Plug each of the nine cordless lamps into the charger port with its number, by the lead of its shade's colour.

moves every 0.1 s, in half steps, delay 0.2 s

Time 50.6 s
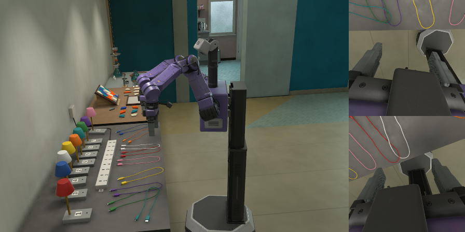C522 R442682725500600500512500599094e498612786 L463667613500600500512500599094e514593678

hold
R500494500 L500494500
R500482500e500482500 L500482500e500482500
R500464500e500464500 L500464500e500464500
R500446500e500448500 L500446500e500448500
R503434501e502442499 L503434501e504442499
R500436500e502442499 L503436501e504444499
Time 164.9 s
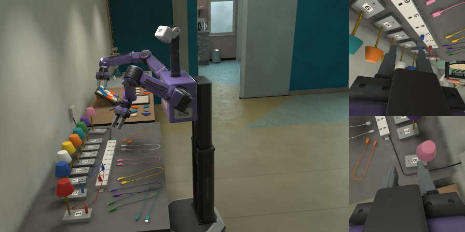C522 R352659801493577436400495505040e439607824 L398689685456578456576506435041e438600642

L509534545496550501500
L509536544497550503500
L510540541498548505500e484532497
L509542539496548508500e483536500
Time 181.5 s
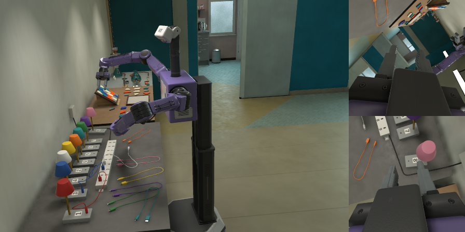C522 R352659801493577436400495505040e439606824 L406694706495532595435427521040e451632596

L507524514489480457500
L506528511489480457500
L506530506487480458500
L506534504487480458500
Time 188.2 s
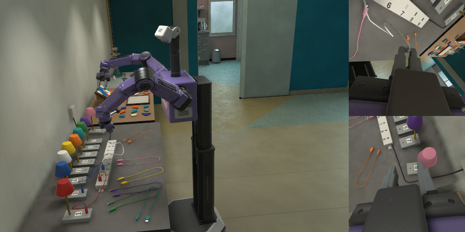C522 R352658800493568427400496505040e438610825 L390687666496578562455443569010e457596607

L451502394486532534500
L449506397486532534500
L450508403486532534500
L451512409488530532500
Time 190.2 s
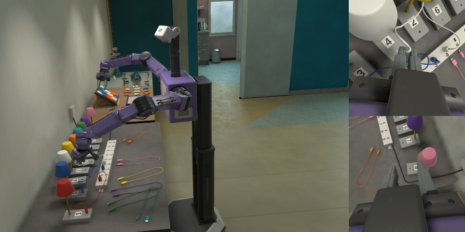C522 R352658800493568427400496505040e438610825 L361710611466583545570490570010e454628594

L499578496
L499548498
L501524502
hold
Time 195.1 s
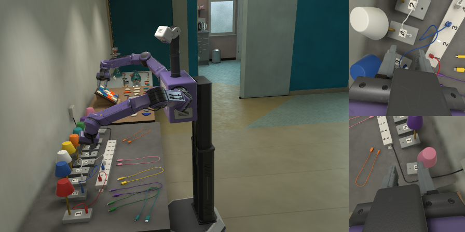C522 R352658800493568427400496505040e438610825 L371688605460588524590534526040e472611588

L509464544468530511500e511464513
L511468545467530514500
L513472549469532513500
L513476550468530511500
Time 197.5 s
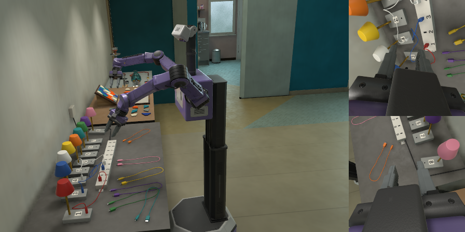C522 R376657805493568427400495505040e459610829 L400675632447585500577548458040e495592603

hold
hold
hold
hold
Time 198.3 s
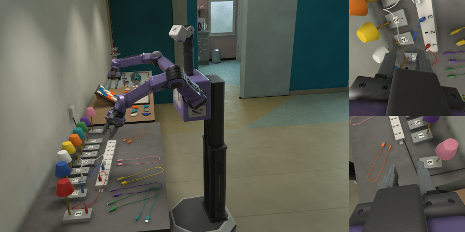C522 R373658804493568427400496505040e459610829 L397677632448586500578547458040e495592603

hold
hold
L500502506496504501500
L504504518491510503500
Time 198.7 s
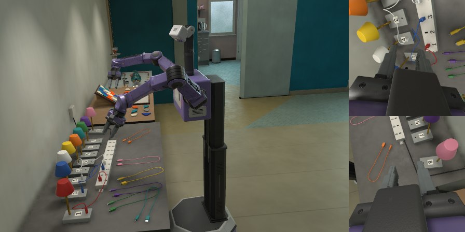C522 R373658804493568427400496505040e459610829 L397677632448586500578547458040e495592603

L508508535481518507500
L512514547474526509500
L511522556467530509500
L511528556465532510500
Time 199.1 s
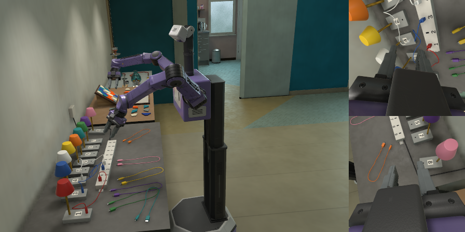C522 R373658804493568427400496505040e459610829 L398678636446584497573545448040e493589606

L510536554465532510500
L511542551466532512500e457502534
L512548547468532511500
L511552543467532514500
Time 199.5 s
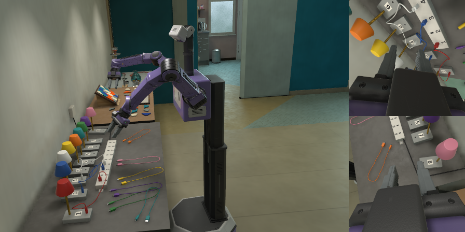C522 R373658804493568427400496505040e459610829 L399683644441580492561538430040e488586613

L511558537467532514500
L511562532467530516500
L511566526467530516500
L512570523465530516500
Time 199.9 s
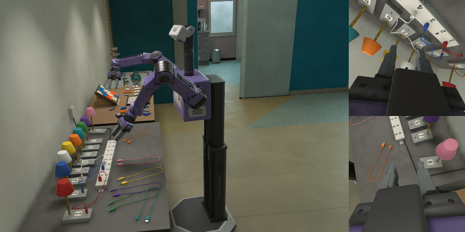C522 R373658804493568427400496505040e459610829 L401693652432573488542524413040e478591617

L513582519466528518500
L514596516466528518500e425588522
L513610512472522516500e427604521
L510614509477518512500e434610523
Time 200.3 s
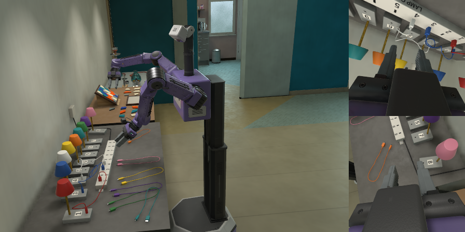C522 R373658804493568427400496505040e459610829 L403704655425564486528511405040e470598620

L506598504486510507500
L505572502
L503542501
L502520499
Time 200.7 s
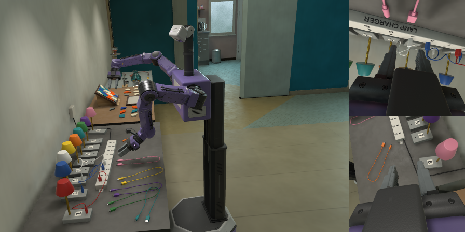C522 R373658804493568427400496505040e459610829 L404721656419558486518501402040e459615624

hold
hold
hold
L496520499500502500491
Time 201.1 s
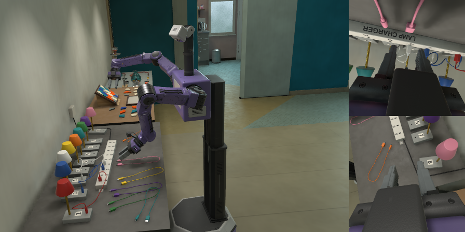C522 R373658804493568427400496505040e459610829 L405725656419557486518500402040e457620625

L491538499
L489554499
L491552499
L496544499
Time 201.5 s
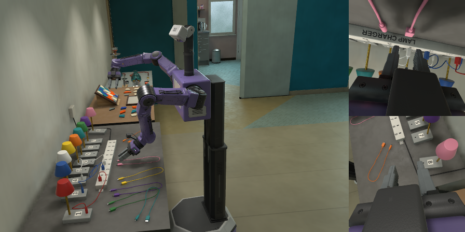C522 R373658804493568427400496505040e459610829 L404729656419557486517500401031e456622625

L497532499
L500518500
hold
L500502500
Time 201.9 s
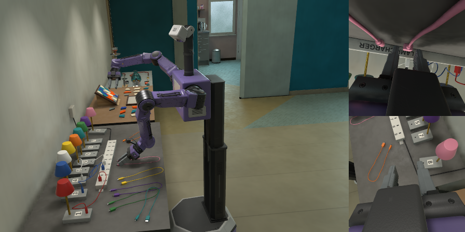C522 R373658804493568427400496505040e459610829 L403736656419557486517500401031e454628627

hold
L500502500500500500469
hold
hold
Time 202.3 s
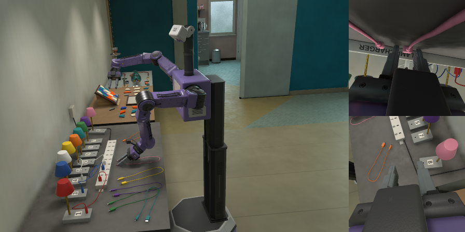C522 R373658804493568427400496505040e459610829 L403736656419557486517500401029e454629627

hold
L500488500
L501466502501500497500e510470486
L499432504503498497500e518438483
L500398513506496494500e527406486
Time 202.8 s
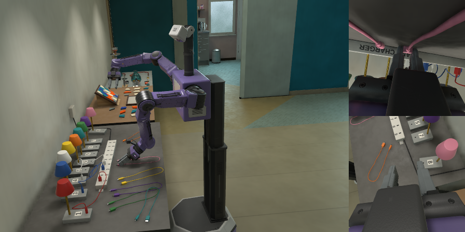C522 R373658804493568427400496505040e459610829 L403736656419557486517500401016e454629627

L500376519509494490500e538384493
L503366527511490488500e548374498
L503366533514488485500
L502366537517488481500
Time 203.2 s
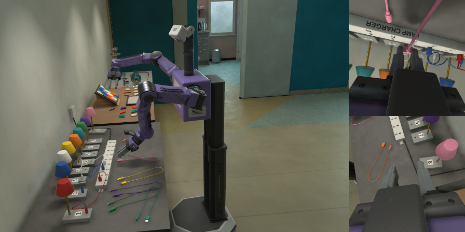C522 R373658804493568427400496505040e459610829 L403720658422561487519503402016e457616625

L501366540519486481500
L502368544520486478500e579392521
L503368546522484478500e581406521
L504368549523482475500e579422515
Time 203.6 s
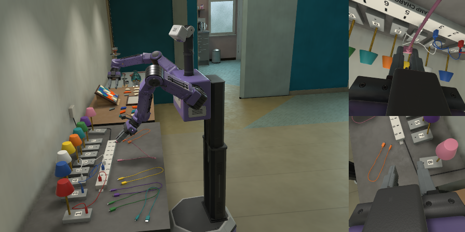C522 R373658804493568427400496505040e459610829 L403695665430571487528510405016e471591627

L503368552525482474500e571442503
L504368554527480474500e556464491
L504370556531482472500e541482479
L507372557532480470500e526494476
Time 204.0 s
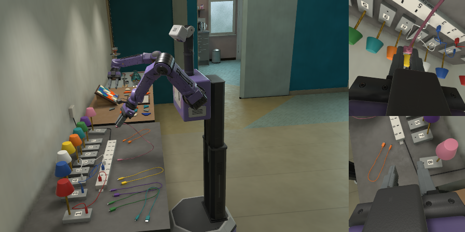C522 R373658804493568427400496505040e459610829 L404674672442581490540518410016e483580628

L510376558533482467500
L513380557533482467500
L515388556535482467500
L516392554535484467500
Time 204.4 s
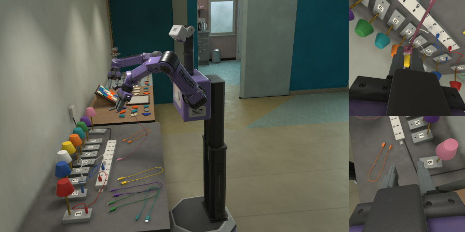C522 R373658804493568427400496505040e459610829 L405653682457590500553525419016e487579625

L521398554534484465500
L527402554532484465500
L530416551531486466500
L530438549526486470500
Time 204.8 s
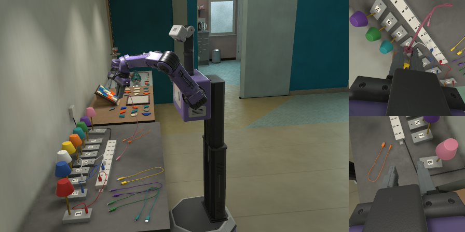C522 R373658804493568427400496505040e459610829 L408638689472595513564529429016e486579626

L523464536519490476500
L514482523
L505494509506498492500
hold
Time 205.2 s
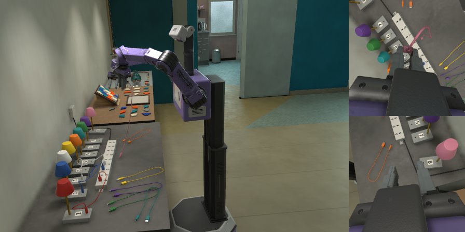C522 R373658804493568427400496505040e459610829 L412628697486596525573527438016e485579629

hold
hold
hold
hold
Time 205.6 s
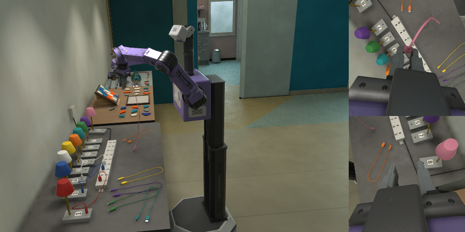C522 R373658804493568427400496505040e459610829 L413628697488596526574526438016e484579630

hold
hold
hold
hold
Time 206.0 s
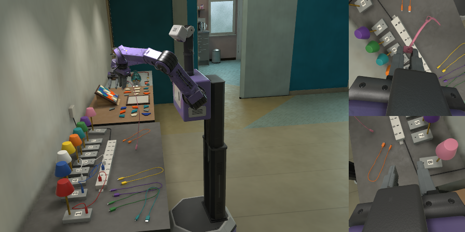C522 R373658804493568427400496505040e459610829 L413628697488596526574526438016e484579630

hold
hold
hold
hold
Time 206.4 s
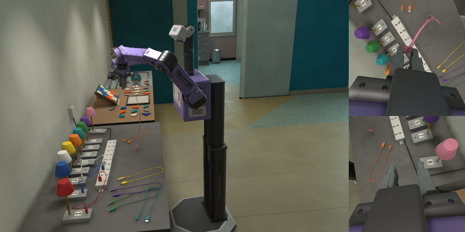C522 R373658804493568427400496505040e459610829 L413628697488596526574526438016e484579630

hold
L497518510502496495500
L489540518507490489500
L475574526511486483500
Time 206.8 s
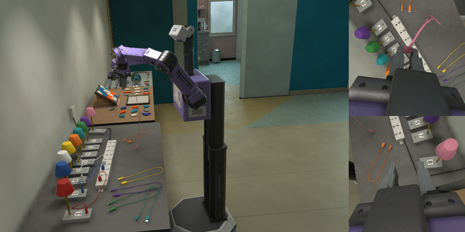C522 R373658804493568427400496505040e459610829 L413628697488596526574526438016e484579630

L460598525512482481500
L448614522511482483500
L443620520510480486500
L443620518511480488500e436560516
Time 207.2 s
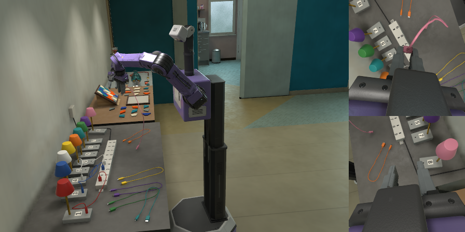C522 R373658804493568427400496505040e459610829 L409639701495595531581522446016e478582632

L444620515511478488500e438566515
L443620513512476487500
L443622511512474487500
L442622510513470489500
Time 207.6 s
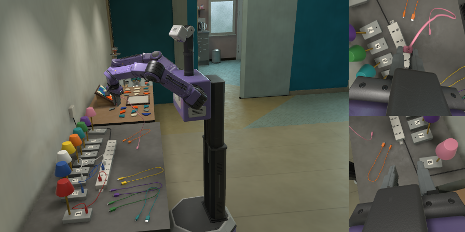C522 R373658804493568427400496505040e459610829 L399659704499593536588518457016e467592635

L443622507515468488500
L445622506517466488500
L449624505518464485500
L451626504518462485500
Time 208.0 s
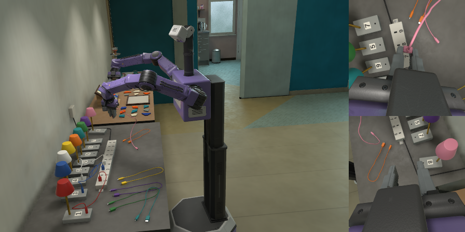C522 R373658804493568427400496505040e459610829 L390679706500591543595513473016e458604638

L454626503518462485500
L460628501517466488500
L466628499515470488500
L474624498512476492500
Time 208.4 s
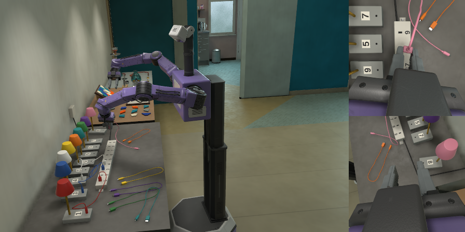C522 R373658804493568427400496505040e459610829 L382700707498586551600506494016e452620640

L482614498509482495500
L489590499506490498500
L496562499504494499500
L498532501
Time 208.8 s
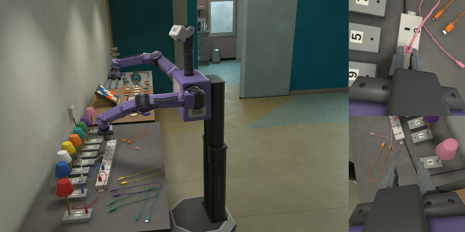C522 R373658804493568427400496505040e459610829 L378720707496582557600500507016e449636644

L500514500
hold
hold
hold
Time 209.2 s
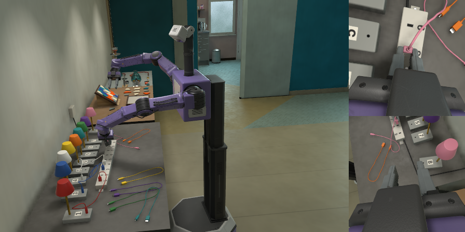C522 R373658804493568427400496505040e459610829 L377726707495582558600500509016e449643646

L499502498
L501504497
L501506497
L502508499
L500512500
L500516500
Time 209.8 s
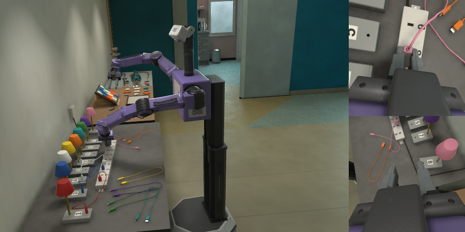C522 R373658804493568427400496505040e459610829 L377726707495582558600500509016e449644646

L500520500
L500524500
L500530500
L500532500
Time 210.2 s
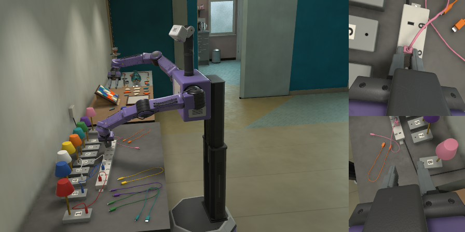C522 R373658804493568427400496505040e459610829 L377728707495581558600500509016e449646647

L500528500
hold
hold
hold
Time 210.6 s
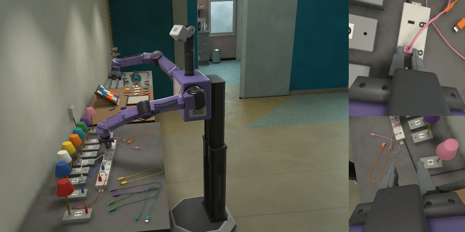C522 R374658804493568427400496505040e459610829 L377730707495581559600500509016e450648647

L500514500
L500506500496500499524
L500504500
hold
hold
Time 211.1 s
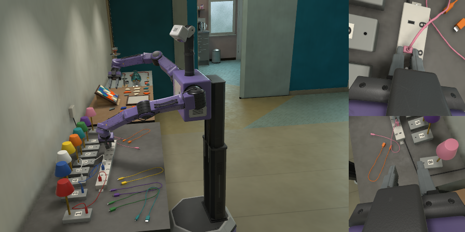C522 R373658804493568427400496505040e459611829 L378730707495581558600500509030e450647647

R502500499 L499496498
R504504492502504495500 L502482487
R508508480506510487500 L503460472
R517514464511516477500 L506432449
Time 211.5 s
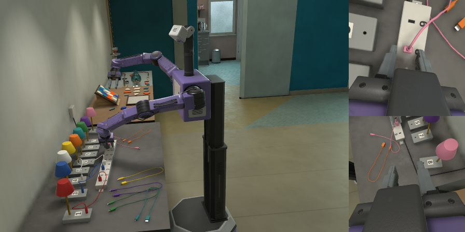C522 R373658804493568427400496505040e459610829 L377730707495582558600500509040e449647647

R523520452515522469500 L508410432
R528526441517524464500 L512396420498498501500
R529532437519526464500 L517394416496498501500
R530536434519528464500 L522396412494494502500
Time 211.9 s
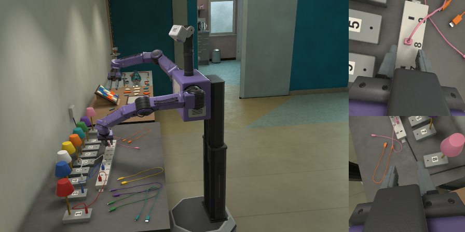C522 R375660800495572431401506513040e460607829 L378722700494582557600500509040e450638639

R531540432519528464500 L527404408495492504500
R535544429519528464500 L535414399493490505500e559418414
R537546424519528464500 L543426392493488505500
R541548418519528464500 L549438386494488500500
